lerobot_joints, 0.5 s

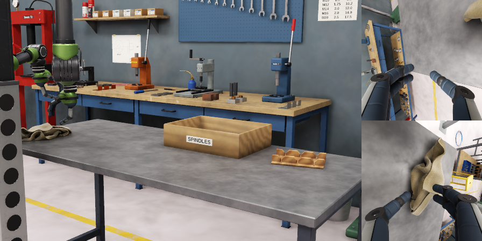R joints -49 -10 102 -4 -95 -56, 269 84 107, -15 55 -82, -21 79 57, 44, tips 0 -31 146, 12 30 147, -12 30 147. L joints 18 -17 120 1 -102 -32, 434 277 191, 65 -17 -74, -72 19 -67, 32, tips 0 25 145, 12 -24 147, -12 -24 146. Torso joints 839. Base. Camera -1070 -1598 458, 80 58 -17, 59 -81 0
{"right_j1.pos": -48.8, "right_j2.pos": -10.3, "right_j3.pos": 102.5, "right_j4.pos": -4.2, "right_j5.pos": -95.1, "right_j6.pos": -56.2, "right_grip.pos": 35, "right_thumb_x.pos": 0.0, "right_thumb_y.pos": -30.9, "right_thumb_z.pos": 145.5, "right_index_x.pos": 11.5, "right_index_y.pos": 30.0, "right_index_z.pos": 146.6, "right_middle_x.pos": -11.5, "right_middle_y.pos": 30.0, "right_middle_z.pos": 147.0, "left_j1.pos": 17.5, "left_j2.pos": -16.5, "left_j3.pos": 120.1, "left_j4.pos": 1.3, "left_j5.pos": -101.8, "left_j6.pos": -32.2, "left_grip.pos": 25, "left_thumb_x.pos": 0.0, "left_thumb_y.pos": 24.9, "left_thumb_z.pos": 145.5, "left_index_x.pos": 11.5, "left_index_y.pos": -23.9, "left_index_z.pos": 146.6, "left_middle_x.pos": -11.5, "left_middle_y.pos": -24.0, "left_middle_z.pos": 146.2, "t1.pos": 838.9, "forward.pos": 0.0, "left.pos": 0.0, "turn_left.pos": 0.0}

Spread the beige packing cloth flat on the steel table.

{"right_j1.pos": -50.2, "right_j2.pos": -9.3, "right_j3.pos": 101.4, "right_j4.pos": -5.1, "right_j5.pos": -95.9, "right_j6.pos": -54.8, "right_grip.pos": 25, "right_thumb_x.pos": 0.0, "right_thumb_y.pos": -25.4, "right_thumb_z.pos": 144.5, "right_index_x.pos": 11.5, "right_index_y.pos": 26.5, "right_index_z.pos": 146.1, "right_middle_x.pos": -11.5, "right_middle_y.pos": 25.5, "right_middle_z.pos": 146.0, "left_j1.pos": 17.5, "left_j2.pos": -16.6, "left_j3.pos": 120.1, "left_j4.pos": 1.3, "left_j5.pos": -101.7, "left_j6.pos": -32.1, "left_grip.pos": 25, "left_thumb_x.pos": 0.0, "left_thumb_y.pos": 25.0, "left_thumb_z.pos": 145.5, "left_index_x.pos": 11.5, "left_index_y.pos": -23.6, "left_index_z.pos": 146.5, "left_middle_x.pos": -11.5, "left_middle_y.pos": -23.8, "left_middle_z.pos": 146.2, "t1.pos": 838.9, "forward.pos": 0.0, "left.pos": -0.3, "turn_left.pos": 0.0}
